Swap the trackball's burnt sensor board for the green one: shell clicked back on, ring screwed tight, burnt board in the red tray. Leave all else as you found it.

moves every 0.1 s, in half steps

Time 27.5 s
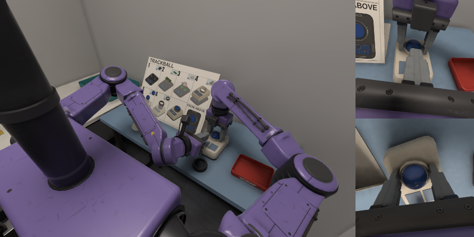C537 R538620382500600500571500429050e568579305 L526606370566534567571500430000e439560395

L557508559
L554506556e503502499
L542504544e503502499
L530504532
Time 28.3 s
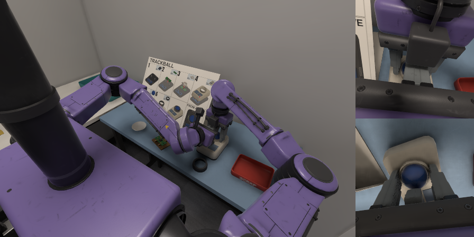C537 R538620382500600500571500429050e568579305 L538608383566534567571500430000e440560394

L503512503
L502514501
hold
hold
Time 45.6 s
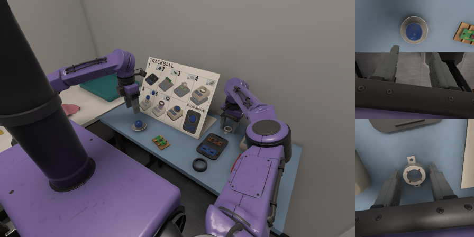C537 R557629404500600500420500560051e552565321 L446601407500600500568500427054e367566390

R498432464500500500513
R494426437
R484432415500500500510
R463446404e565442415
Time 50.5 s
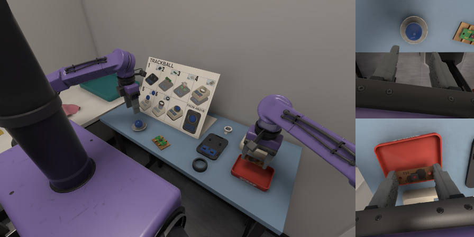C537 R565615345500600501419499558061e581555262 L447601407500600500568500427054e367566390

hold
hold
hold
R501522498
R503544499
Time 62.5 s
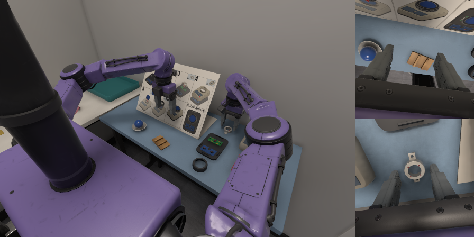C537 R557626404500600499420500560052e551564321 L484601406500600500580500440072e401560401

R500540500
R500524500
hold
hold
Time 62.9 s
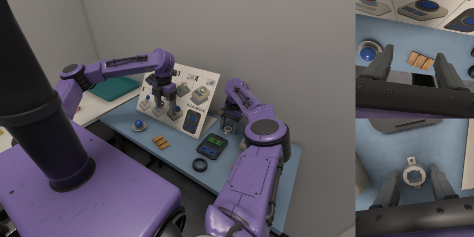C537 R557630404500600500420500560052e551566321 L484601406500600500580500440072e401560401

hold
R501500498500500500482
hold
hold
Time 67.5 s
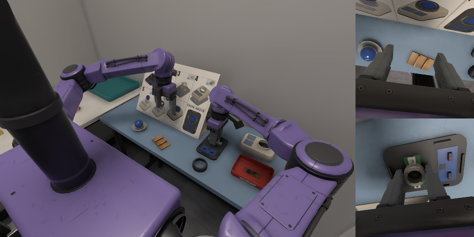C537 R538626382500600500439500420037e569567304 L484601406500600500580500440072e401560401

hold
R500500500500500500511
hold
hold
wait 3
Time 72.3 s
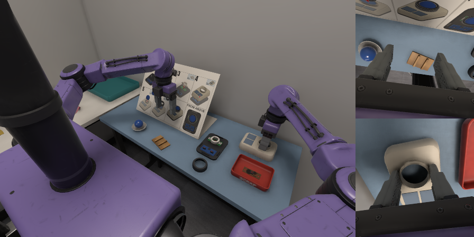C537 R586622372500600500440500420051e578569288 L484601406500600500580500440072e401560401

R455442509500456500500
R424438515500428500500e492482514
R400446520500406500500e489494526
R388460524500392500500
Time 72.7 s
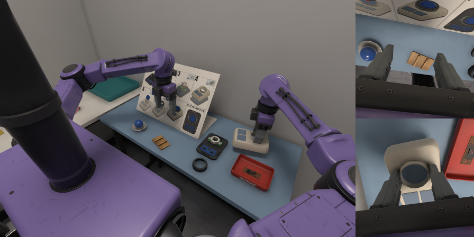C537 R574612374501600500475500403051e577566290 L484601406500600500580500440072e401560401

R385474525500384500500
R386484523499382502500e482514538
R386490523499382502500e478516541
R381496525499384502500e473520547
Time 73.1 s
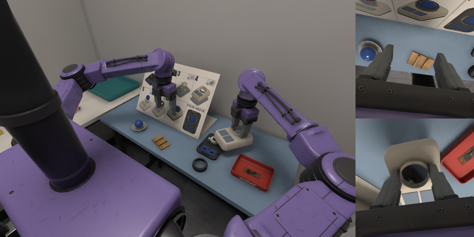C537 R557609378500600500538500407051e574568296 L484601406500600500580500440072e401560401

R378502526500390500500e469522552
R390512523500410500500e471528548
R410520518500432500500
R443522511500460500500
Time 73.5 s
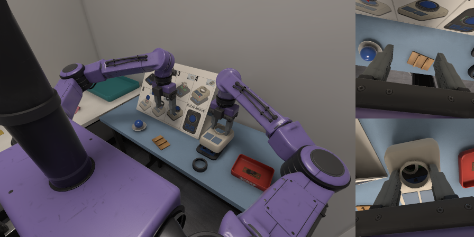C537 R540611382501600500577499436051e569571304 L483601406500600500580500440072e401559401

R472520505
hold
hold
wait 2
R500512500
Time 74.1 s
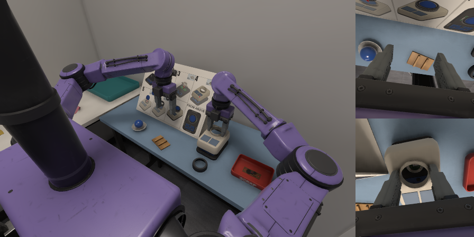C537 R538613382501600500580499440051e568573305 L484601406500600500580500440072e401559401

R501522498
R501528498
R500526500
R500522500
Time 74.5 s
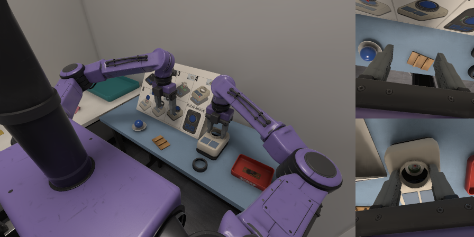C537 R538617382501600500580499440051e568575305 L484601406500600500580500440072e401559401

R500518500
R500516500
R500516500
R500516500
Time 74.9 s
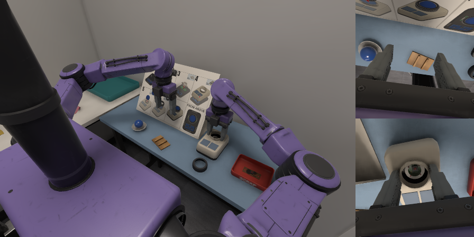C537 R538620382500600500580499440051e568576305 L484601406500600500580500440072e401559401

R500514500
R500516500
R500520500500500500500
R500524500
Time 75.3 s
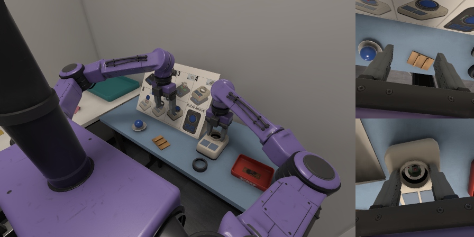C537 R538620382500600500580500440051e569577305 L483601406500600500580500440072e401559401

hold
R500524500
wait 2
R500516500e501512498
R500508500e501508498
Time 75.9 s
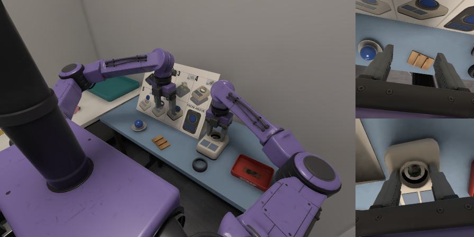C537 R538620382501600501580500440051e569577305 L483601406500600500580500440072e401560401

R500502500e500504500
R500496500e500498500
Re500498500
hold
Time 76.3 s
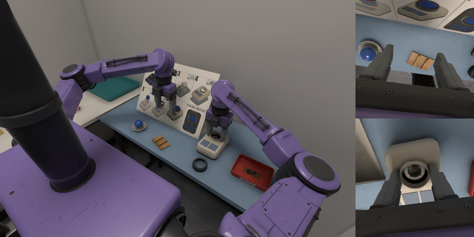C537 R538620382500600500580500440051e569577305 L484601406500600500580500440072e401560401

hold
hold
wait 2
R500498500
hold
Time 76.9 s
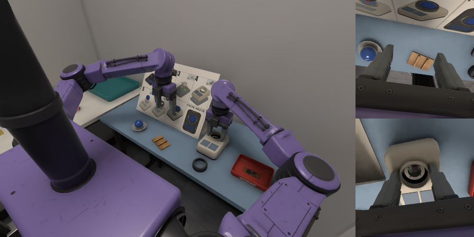C537 R538620382500600500580500440051e569577305 L484601406500600500580500440072e401560401

R500500500500500500511
hold
hold
hold
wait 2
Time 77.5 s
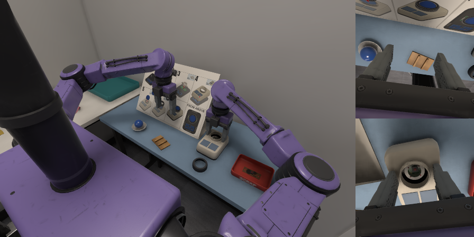C537 R538620382500600500580500440062e569577305 L484601406500600500580500440072e401560401

R500488500 L482504501
R500474496 L459508504500502500494
R503452482 L427512508
R506436461 L402514510500502500492
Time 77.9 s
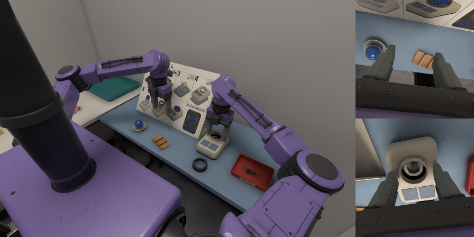C537 R538617381500600500580500440062e569575304 L479602407500600500579500439066e396561401

R510434430e534464447 L382516513500502500500
R515442404e545470426 L373518513500502500500
R519458384e549480406 L373526513e385534458
R521468374e547478396 L384532511499504502500
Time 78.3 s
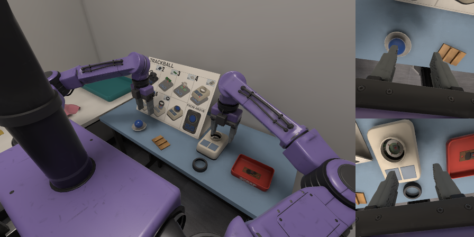C537 R540607367500600501580500440062e575570294 L458605409501600501579500438058e378564396

R522478368e542484385 L412544508
R522482366e536490380 L441544505
R524484367 L471534503
R524486367
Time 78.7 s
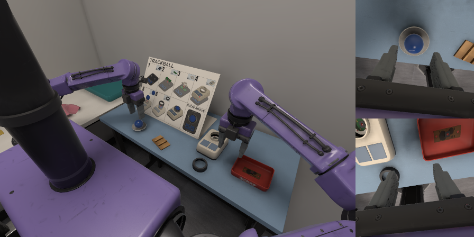C537 R544604346500600501580501440062e581568276 L448612410500600500578500437058e368569391

R522486372
R519484380
R514484401
R511486424
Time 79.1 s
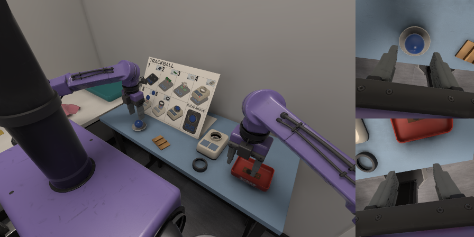C537 R547602329500600501580500440062e582567256 L448612410500600500578500437058e368569391

R507492453
hold
hold
hold
hold
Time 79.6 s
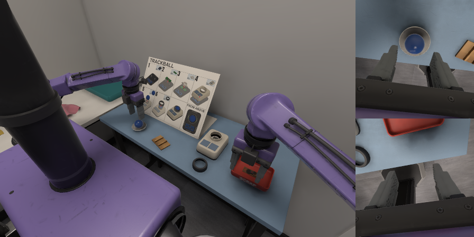C537 R547601324500600500580500440062e582567250 L448612410500600500578500437058e368569391

L500518500
L498534499
L498552499
L498554499
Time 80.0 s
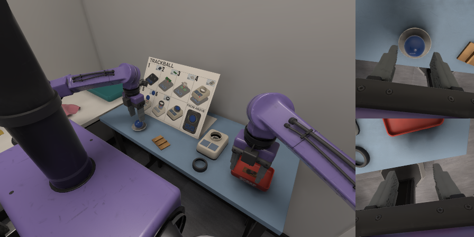C537 R547601324500600500580500440062e582567250 L448616410500600500578500437058e367570391

L500550500
L500538500
L500526500
L500512500
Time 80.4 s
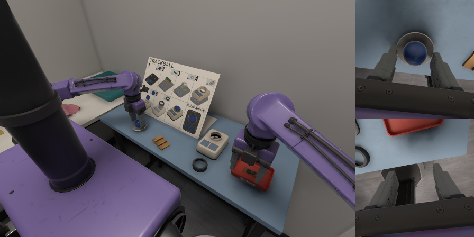C537 R547601324500600500580500440062e582567250 L448623410500600500578500437058e367572390

hold
hold
L500500500500500500481
hold
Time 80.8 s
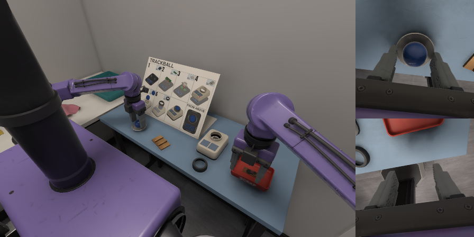C537 R547601324500600500580500440062e582567250 L448623410500600500578500437058e367572390

hold
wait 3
L500492500
L503482497
L518464488
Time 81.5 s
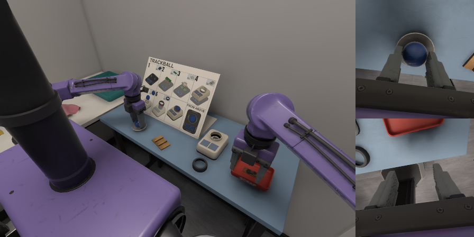C537 R547601324500600500580500440062e582567250 L448623410500600500578500437042e367572390

L539448475
L566442458
L591446445
L607456437500500500500e594474544
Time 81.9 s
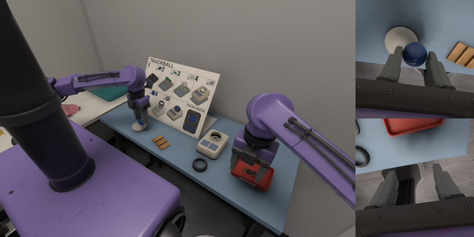C537 R547601324500600500580500440062e582567251 L456615405500600500578500437042e374568394

L617466435e610474543
L623472437e619476538
L625476440e626476530
L628480444
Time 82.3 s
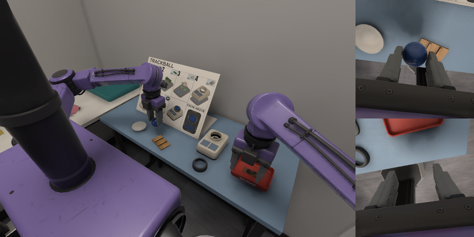C537 R547601324500600500580500440062e582567251 L475610395499600500578501437042e392564401

L631484447
L634486455
L636488460e634484492
L639490466e636490482
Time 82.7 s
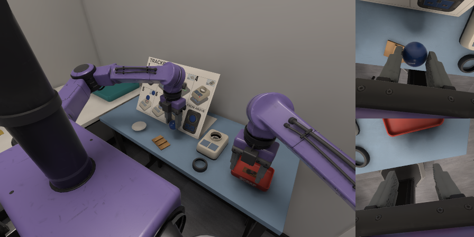C537 R547601324500600500580500440062e582567251 L493608389499600500578501437042e413560401

L639494470e634494472
L638496476e633502463
L639500481
L636504486
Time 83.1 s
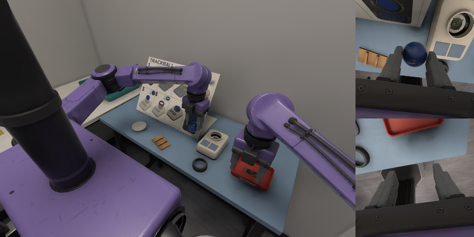C537 R547601324500600500580500440062e582567251 L517606383499600500578501437042e435559396

L628508490
L606512495
L580516497
L548512501
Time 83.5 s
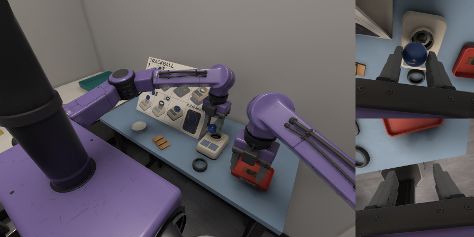C537 R548601324500600500580500440062e582567251 L535608382499600500578501437042e452560387

hold
hold
hold
hold
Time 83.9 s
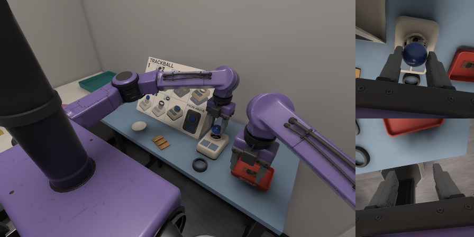C537 R547601324500600500580500440062e582567250 L538609382500600500578500437042e454561385

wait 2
L500516500e501516503
L500530500
L500540500
L501538503
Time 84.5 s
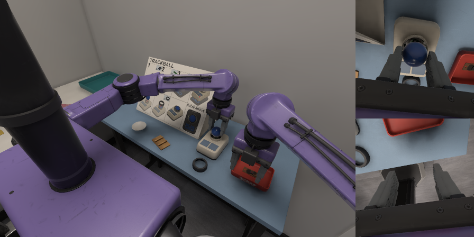C537 R547601324500600500580500440062e582567250 L538612382500600500578500437042e454564385

L500534500
L500526500
hold
L500510500500500500512
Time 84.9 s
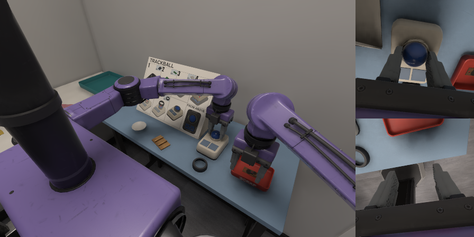C537 R547601324500600500580500440062e582567250 L538617382500600500578500438042e454566386

hold
hold
hold
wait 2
R489504511500504500500 L500476500
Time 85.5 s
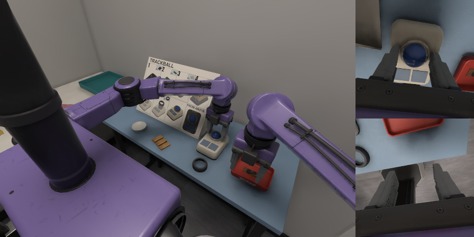C537 R547601324500600500580500440062e582567250 L538618382500600500578500438054e454566386

R475510524500510500503 L494452499
R455518544500522500500e506500568 L473432497e475466513
R437524560500534500508e505500591 L443430495
R422528575500546500500 L411444499
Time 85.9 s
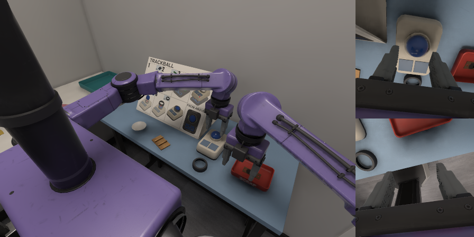C537 R542603329500600500574500433073e583567258 L535610381500600500578500437054e451562387

R412528584500556500503 L388458507
R408530587500562500500 L376474521e382482556
R409534585502564501500 L372482535e378492550
R417546578502558501500 L376488551e380500542
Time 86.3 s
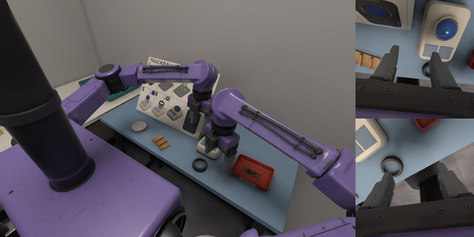C537 R529608343500600499550499413076e580564278 L517604384501600500578500438054e435558396

R429554570502550501500 L381490565e381504534
R448558550502538501500 L388492574e387508526
R470554531502526501500 L392494580e394510518
R486538513 L396494580e399512511
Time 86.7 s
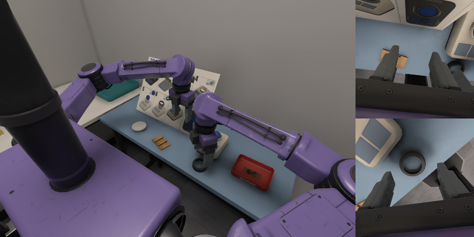C537 R519616352500600499528499404076e576566291 L500603395501600500578499437054e417559401

L403492574
L418492559
L434492542
L459494524
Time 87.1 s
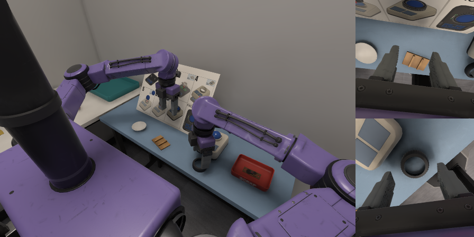C537 R519619352500600500526500403076e576567291 L486601405501600500578500438054e403560402

hold
hold
L497500501
hold
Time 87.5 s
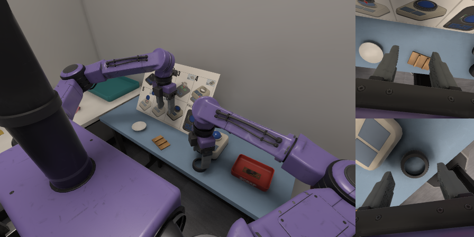C537 R519619352500600500526500403076e576567291 L484601406500600500578500437054e401560401

hold
R500516500
R500534500
R498550499
